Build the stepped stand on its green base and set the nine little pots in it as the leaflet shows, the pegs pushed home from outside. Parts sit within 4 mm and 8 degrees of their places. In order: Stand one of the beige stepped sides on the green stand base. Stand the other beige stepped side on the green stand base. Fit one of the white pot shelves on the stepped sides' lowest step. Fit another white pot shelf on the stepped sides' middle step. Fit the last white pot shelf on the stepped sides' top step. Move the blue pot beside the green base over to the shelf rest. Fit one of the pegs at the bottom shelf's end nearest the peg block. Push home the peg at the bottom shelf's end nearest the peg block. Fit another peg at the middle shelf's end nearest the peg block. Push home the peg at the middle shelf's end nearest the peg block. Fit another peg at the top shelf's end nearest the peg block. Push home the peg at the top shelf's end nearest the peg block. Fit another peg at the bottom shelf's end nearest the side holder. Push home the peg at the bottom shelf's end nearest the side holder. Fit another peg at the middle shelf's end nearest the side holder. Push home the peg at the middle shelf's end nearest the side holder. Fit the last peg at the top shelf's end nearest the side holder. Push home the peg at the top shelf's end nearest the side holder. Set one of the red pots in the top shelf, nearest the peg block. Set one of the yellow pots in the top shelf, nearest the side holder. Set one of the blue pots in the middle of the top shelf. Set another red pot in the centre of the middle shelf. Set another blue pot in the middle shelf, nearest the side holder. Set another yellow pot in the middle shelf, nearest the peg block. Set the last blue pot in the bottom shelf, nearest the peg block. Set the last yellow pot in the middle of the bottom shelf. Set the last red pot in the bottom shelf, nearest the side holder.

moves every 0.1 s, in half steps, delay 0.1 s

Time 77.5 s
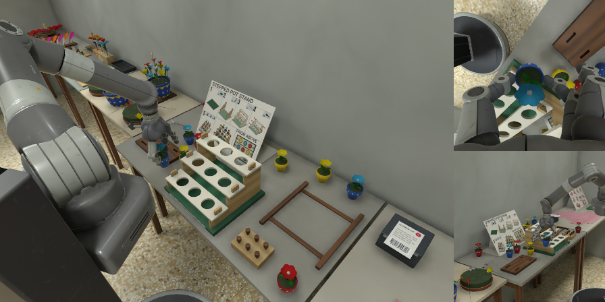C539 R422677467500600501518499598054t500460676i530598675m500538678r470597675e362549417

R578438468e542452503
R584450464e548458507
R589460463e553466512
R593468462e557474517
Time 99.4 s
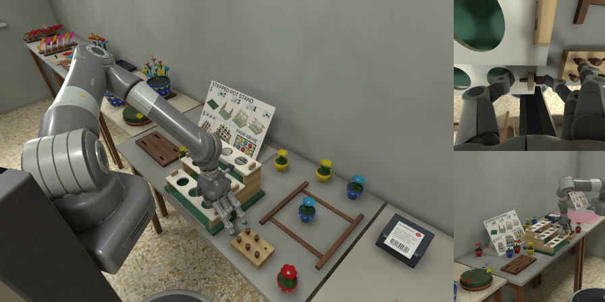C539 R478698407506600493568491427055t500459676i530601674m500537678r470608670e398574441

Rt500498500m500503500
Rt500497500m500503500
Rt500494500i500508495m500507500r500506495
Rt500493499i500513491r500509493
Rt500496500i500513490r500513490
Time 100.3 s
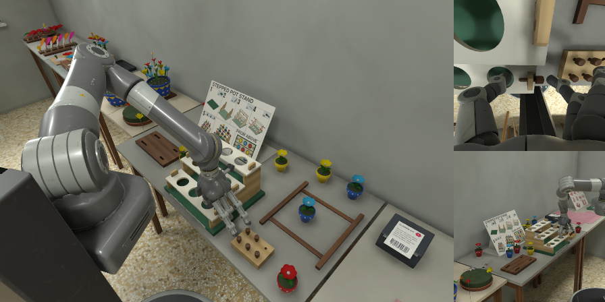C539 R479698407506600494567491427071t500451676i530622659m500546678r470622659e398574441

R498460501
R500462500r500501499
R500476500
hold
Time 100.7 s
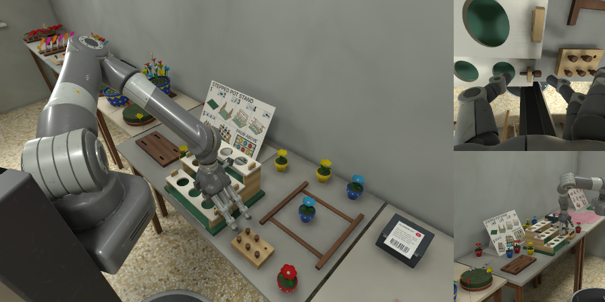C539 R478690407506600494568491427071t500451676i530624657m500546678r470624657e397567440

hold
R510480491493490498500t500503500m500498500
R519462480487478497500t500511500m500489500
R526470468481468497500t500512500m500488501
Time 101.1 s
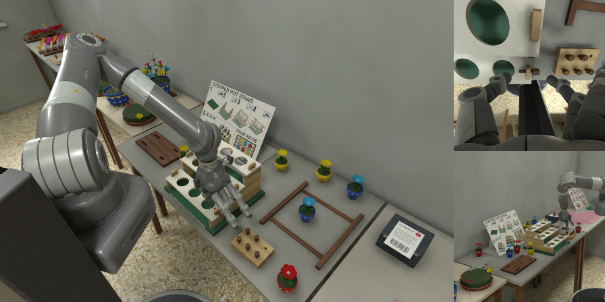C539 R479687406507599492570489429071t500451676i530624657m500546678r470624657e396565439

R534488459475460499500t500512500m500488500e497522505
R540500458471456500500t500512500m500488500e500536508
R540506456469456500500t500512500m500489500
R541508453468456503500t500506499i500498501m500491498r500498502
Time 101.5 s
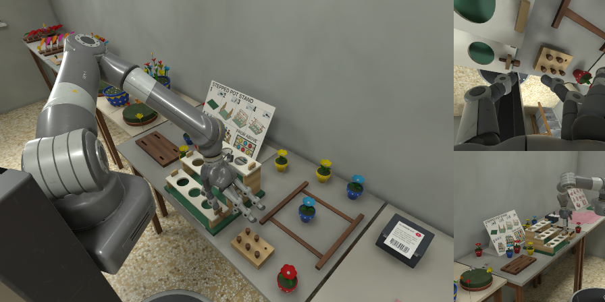C539 R487683398512597477587478455045t500464676i530624657m500532678r470624657e397567440

R540510451466456505500t500503500i500500499m500498500r500501500
R541510453466458505500t500504499i500500499m500495499r500500501
R541508453465458508500t500511497i500496503m500485496r500494505
R539510454464460512500t500502500i500501500m500497500r500499501
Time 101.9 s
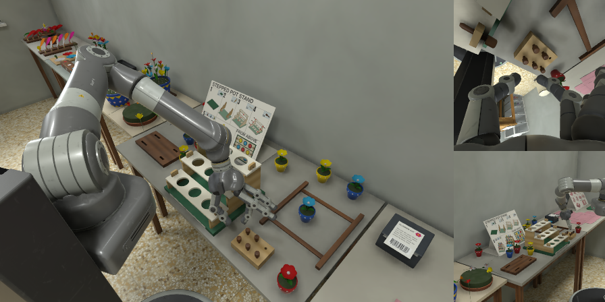C539 R496685387520589459597475493030t500471676i530623657m500525677r470625657e400576442

R539512454464462514500t500508498i500499501m500490497r500498501e516556506
R541516453464462514500t500497502i500503498m500509503r500505496e511562503
R540522456464464514500r500505496
R528536467474474511500r500505496
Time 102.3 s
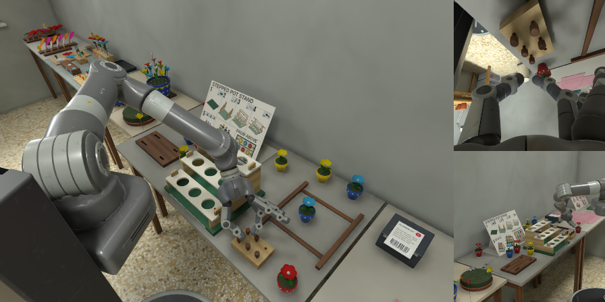C539 R505688376526578443595489528015t500478674i530623658m500516675r470619662e404588443

R516544481485486506500r500504496
R506528492492494502500m500501500
R501508498t500499500r500502498
Rr500504496
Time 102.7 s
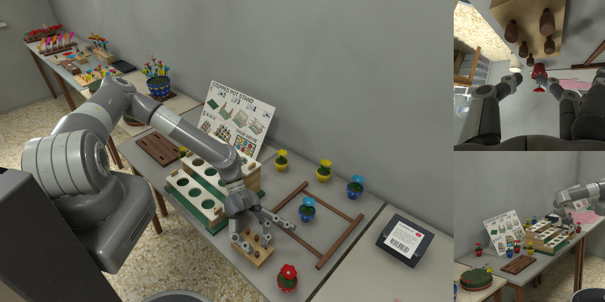C539 R510695370529571435591500541027t500474676i530625657m500524678r470622659e407599442

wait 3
Rr500503497
hold
hold
R502520499r500503497
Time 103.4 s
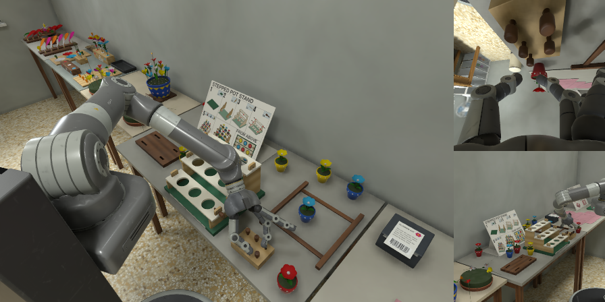C539 R510695370529571436591500541027t500473676i530625657m500524678r470621660e407599442

R501540498
R501542498
R502532499
R500518500r500503497e501514498
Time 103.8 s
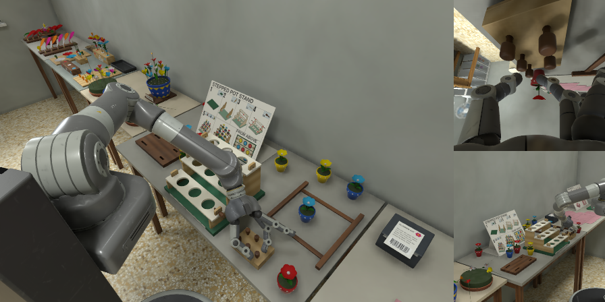C539 R510702370529570435591500541027t500473676i530625657m500524678r470621661e408604442

Re498506499
hold
Rr500503497
Rt500505500m500496500r500505495
Rm500495500
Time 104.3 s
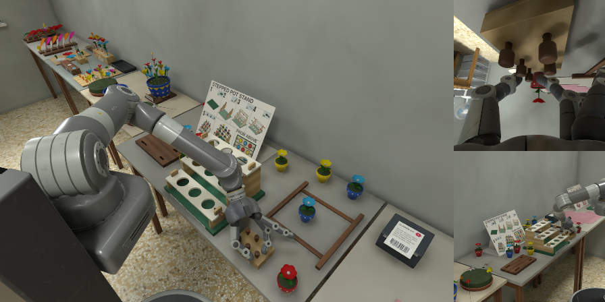C539 R510704370529571436591500541027t500473676i530625657m500524678r470619662e408606441

Rt500506500
Rt500506500m500495500
Rt500505500m500495500
Rt500505500m500495500
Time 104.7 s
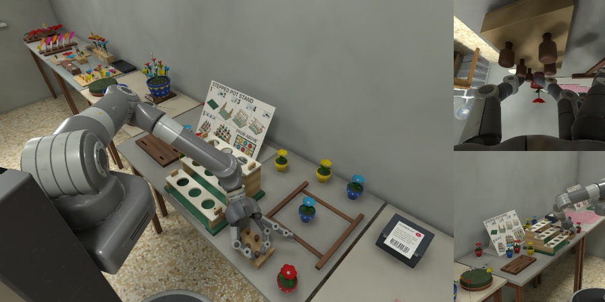C539 R510704370529571436591500541017t500479676i530625657m500519678r470619662e408605441

Rt500501499m500499499
Rt500506497i500498502m500491496r500504497
Rt500511495i500494505m500483492r500500499
Rt500514494i500492506m500478491r500496503
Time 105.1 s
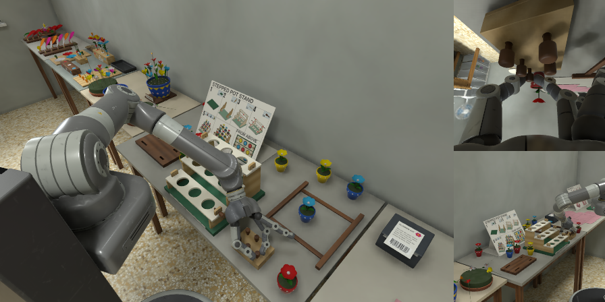C539 R510704370529571436591500541013t500481676i530625657m500517678r470619662e408605441

Ri500492506m500479491r500492506
R500496500i500492506r500492506
R500490500i500492505m500480492r500492505
R500480500i500492505r500492505
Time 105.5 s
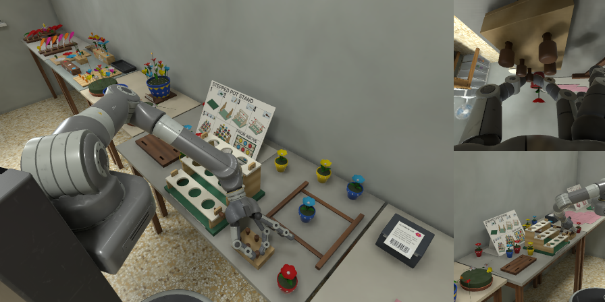C539 R510704370529571436591500541010t500482675i530615664m500516677r470614666e408605441

R500468500i500492505r500492505
R501452502503500503500i500492505r500492505
R500440508508500508500i500492505r500492505e511430511
R501448518519498517500i500492504r500493503e532418510
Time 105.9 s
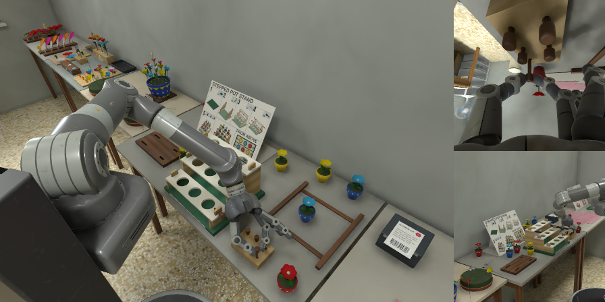C539 R510696371529572436591500542010t500482675i530605671m500516677r470604672e409598443

R502462529532498524500i500492504
R503474534537496529500e595380497
R503480534540494532500i500496502r500497501e611382480
R502484537543494534500e627376463
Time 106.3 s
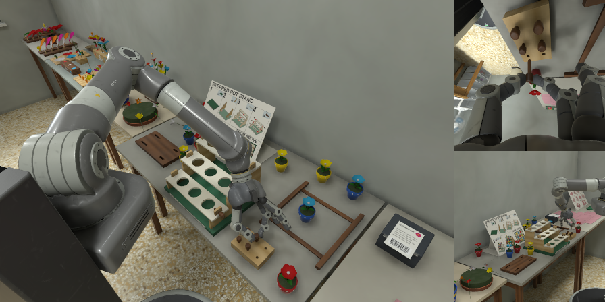C539 R510688377517587454589506545010t500482675i530596675m500516677r470597675e422575444

R502486539546494533500e631386449
R504488538546494531500e627410436
R503490541546494531500e625428426
R503490541548494532500e621448421
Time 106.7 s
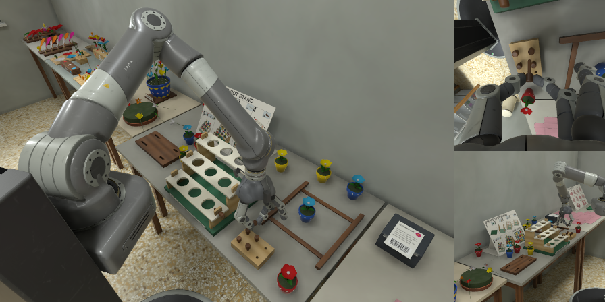C539 R510685386495599486584511552010t500482675i530595676m500516677r470595676e449551433

R502490539548494532500
R502492539550494530500
R501492541549494528500
R501494539549494528500
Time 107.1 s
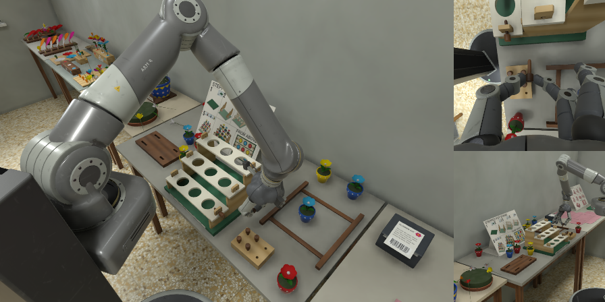C539 R510682396473594521579509561010t500482675i530595676m500516677r470595676e474543415

R501496539549496528500
R494506539541498522500
R483522536525498514500
R481524528513498509500
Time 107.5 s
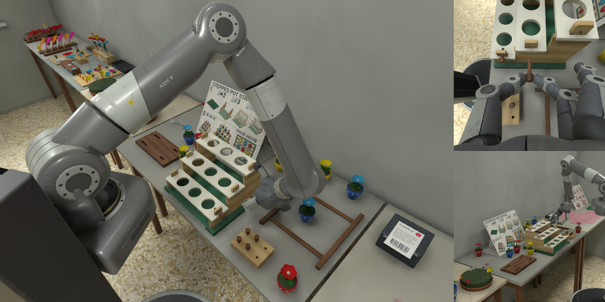C539 R510681405456575549575501566010t500482675i530595676m500516677r470595676e492547399

R489512513
hold
R499500498500502500500
hold
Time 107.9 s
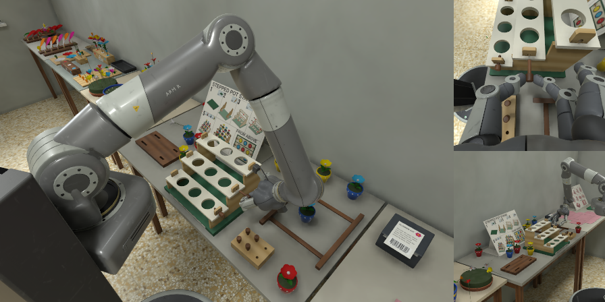C539 R508684409453571553575500566010t500482675i530595676m500516677r470595676e495551397

hold
hold
R493500504500502500500
R488502508502502501500
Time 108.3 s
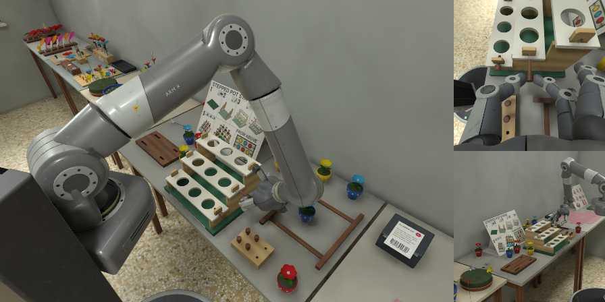C539 R508684409453571553575500566010t500482675i530595676m500516677r470595676e495551397

R488502510e496504509
R490502509
R494506508
R495508505
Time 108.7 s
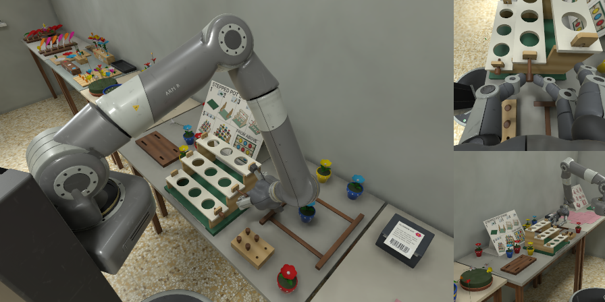C539 R505684411453570554576500565010t500482675i530595676m500516677r470595676e494551399

R497506503
R495502505
R493498506
R493498506
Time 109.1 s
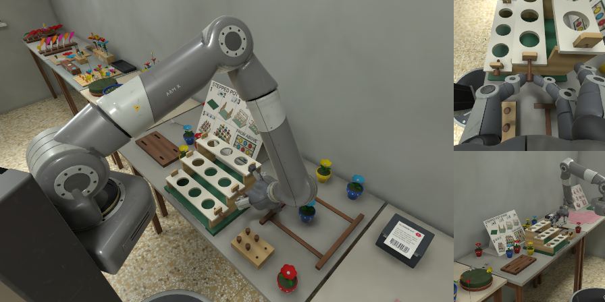C539 R504686412453570554576500565010t500482675i530595676m500516677r470595676e494552400

hold
R499500502
hold
hold
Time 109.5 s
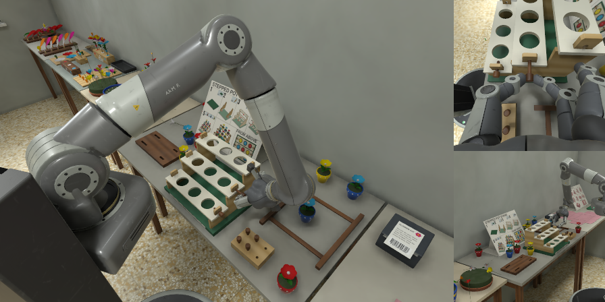C539 R503685413453570554576500565010t500482675i530595676m500516677r470595676e493551400

hold
Rt500507497m500490496
Rt500501500m500499500
Rt500498500m500501500
Rt500497500m500502500
Rt500496500m500503500
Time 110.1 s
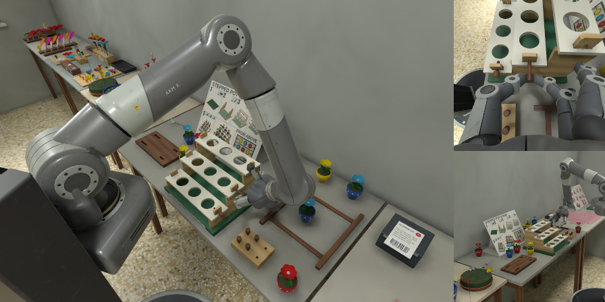C539 R503685413453570554576500565013t500481676i530595676m500518678r470595676e493551400

Rt500491500i500509496m500508500r500509496
Rt500484500i500517491m500516500r500519490
Rt500477500i500520488m500523500r500520489
Rt500473500i500519487m500527500r500517488
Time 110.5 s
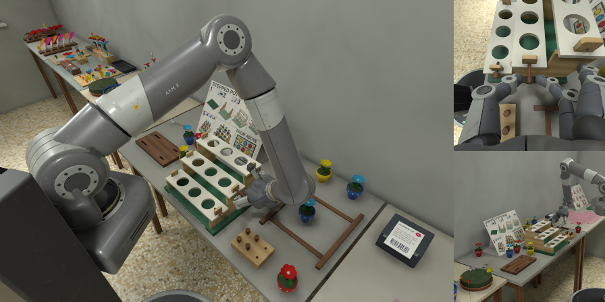C539 R503685413453570554576500565029t500473676i530602673m500525678r470603672e493551400

Rt500472500i500514490m500527500r500512491
Rt500479500i500509492r500509493
Rr500506495
Ri500503497
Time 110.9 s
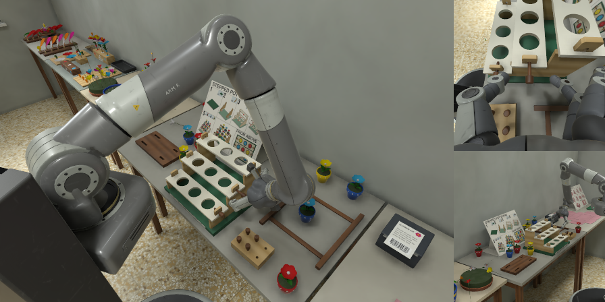C539 R503685413453570554576500565092t500442676i530621660m500557678r470623659e493551400

Rr500502498
R505490495i500505496
R516474481i500505496
R519462478500496494500i500504496r500503497
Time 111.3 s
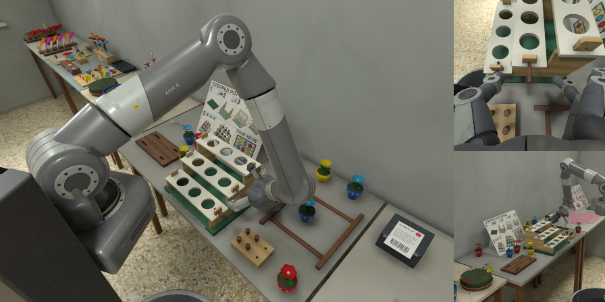C539 R504685412453570554576500565097t500439676i530621660m500559678r470622659e493551400

R513456486502488483500i500502498
R500454500501476475500i500502498
R492456508501468466500
R489460513501464465500
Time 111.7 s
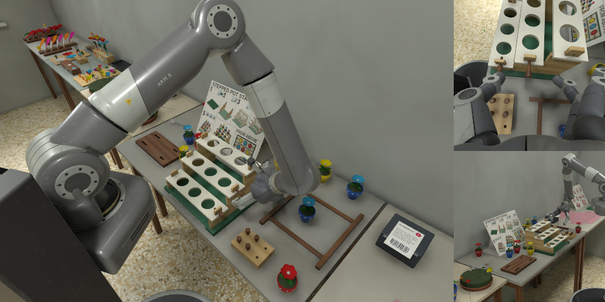C539 R506675409457575551569490572097t500438676i530622659m500559678r470622659e489540398

R487466514499462465500e433442521
R487476514497462466500e435452520
R487484514497460468500i500503497e440458517
R487490514495460468500
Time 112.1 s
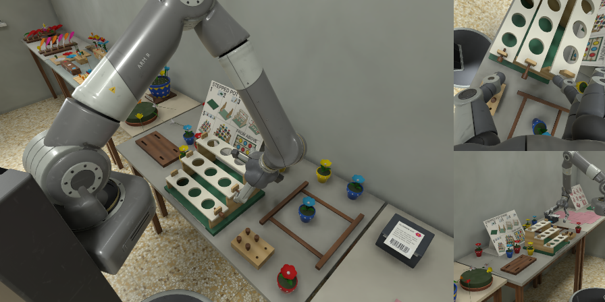C539 R504668412466585540541475588097t500438676i530623659m500559678r470622659e475527402

R487496514496458470500
R487500514494458471500
R487502514492458471500
R485504514491456474500
